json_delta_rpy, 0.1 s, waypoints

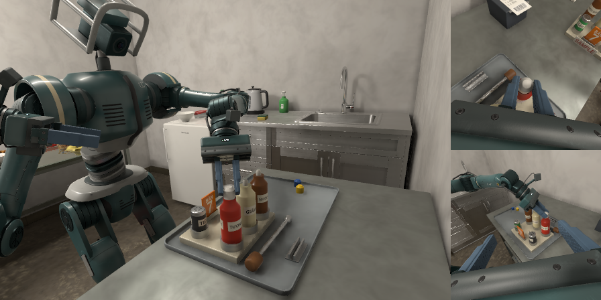R 349 -265 291, 54 79 -29, 84 -54 7, 110. L 554 -110 159, 39 -57 -73, -83 -56 0, 24. Base. Camera 832 -538 390, -53 80 -27, 84 54 -6

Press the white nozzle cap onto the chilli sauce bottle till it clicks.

{"right": {"position": {"x": 1.9, "y": 0.1, "z": 0.1}, "rotation": {"roll": 0.0, "pitch": 0.1, "yaw": 0.0}}, "left": {"position": {"x": -0.4, "y": 0.6, "z": -6.9}, "rotation": {"roll": 1.1, "pitch": 1.0, "yaw": 0.6}, "grip": 0.12}, "base": {"forward": 0.0, "left": -0.1, "turn_left": 0.0}}
